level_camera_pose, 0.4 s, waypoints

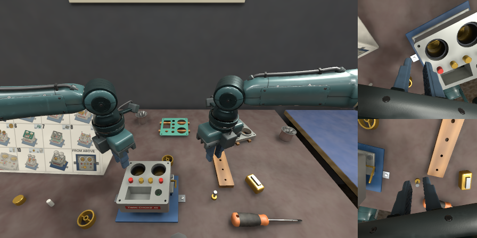R 103 374 318, -3 100 2, 90 2 44, 21. L -163 374 298, 0 100 0, 76 1 -65, 22. Base. Head 0 37. Camera 518, 0 60 80, 100 0 0
R526593329497600502590502544021 L459593325500600500576501435022 B500500500 E500500

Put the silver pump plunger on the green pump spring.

R552602345499600501593501538021 L492593320500600500576500435022
